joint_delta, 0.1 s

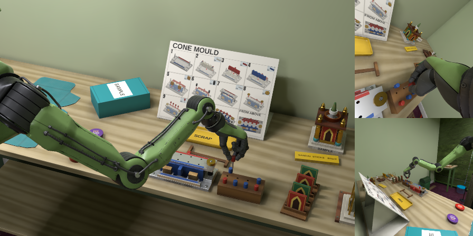R joints 34 27 80 -83 21, 610 -433 125, -8 -15 -98, 84 -54 2, 7, tips 15 35 124, 24 56 126, 6 58 126, -10 41 61. Torso joints 719. Base. Camera -489 -1147 1180, 62 54 -57, 66 -75 1

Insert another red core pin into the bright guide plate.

R484476592446462493t501504499i499498499m500498498r500500500 B500500500
